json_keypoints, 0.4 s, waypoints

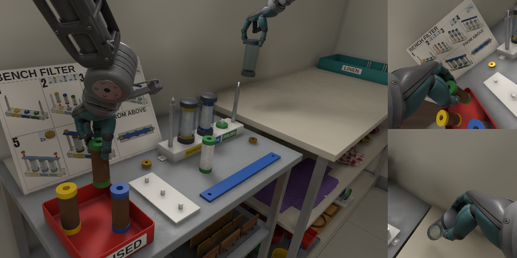R 320 -352 315, 0 -1 -100, 100 0 0, 50, tips 15 13 124, 23 78 126, 7 79 126, -10 43 56. L 176 370 160, 0 0 -100, -100 9 0, 29, tips 15 -26 124, 24 -69 125, 6 -70 125, -10 -43 55. Base. Camera -324 630 487, 61 -66 -44, -70 -71 9
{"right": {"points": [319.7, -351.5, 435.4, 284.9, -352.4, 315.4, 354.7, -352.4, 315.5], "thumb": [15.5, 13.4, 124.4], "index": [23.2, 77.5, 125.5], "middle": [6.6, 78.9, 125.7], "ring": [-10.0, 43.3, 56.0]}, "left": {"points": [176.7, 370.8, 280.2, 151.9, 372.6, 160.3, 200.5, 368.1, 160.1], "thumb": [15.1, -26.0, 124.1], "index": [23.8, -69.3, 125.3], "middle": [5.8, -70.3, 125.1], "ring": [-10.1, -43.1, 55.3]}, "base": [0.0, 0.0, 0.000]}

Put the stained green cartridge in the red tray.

{"right": {"points": [319.7, -351.6, 435.8, 292.5, -352.5, 315.8, 347.1, -352.5, 315.8], "thumb": [16.4, 36.2, 120.4], "index": [22.2, 68.0, 124.1], "middle": [6.7, 66.8, 122.6], "ring": [-10.2, 42.7, 56.1]}, "left": {"points": [178.3, 374.3, 278.1, 160.9, 375.8, 158.2, 194.8, 372.7, 158.0], "thumb": [17.0, -44.0, 119.1], "index": [22.5, -59.6, 123.1], "middle": [5.6, -60.8, 122.1], "ring": [-10.1, -42.9, 55.5]}}
